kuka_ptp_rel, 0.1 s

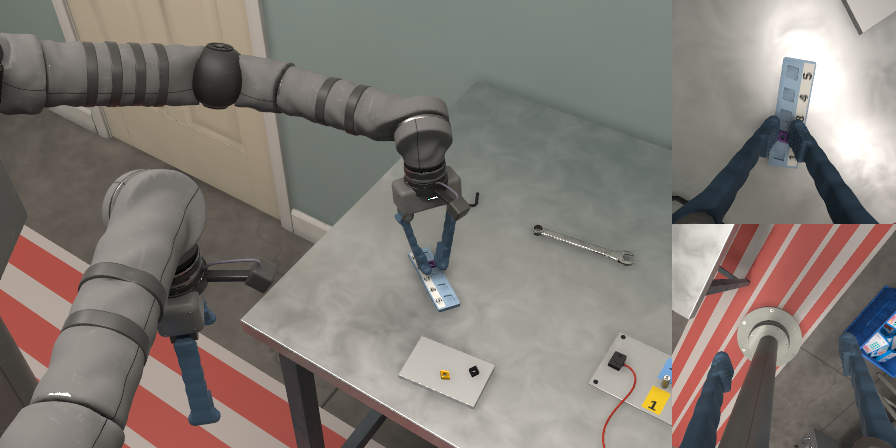R joints 102 38 -89 123 -114 112 -142, 400 -115 250, 0 0 -100, 18 -98 0, 124. L joints 66 30 -67 57 -134 96 -76, 682 244 23, 7 -18 -98, -94 -35 0, 11. Camera 637 -670 1047, -8 70 -71, 100 5 -7

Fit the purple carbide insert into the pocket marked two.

L: PTP_REL {A1 -0.07, A2 0.01, A3 0.07, A4 0.15, A5 -0.13, A6 -0.02, A7 0.60}
L: GRIP(26.2)
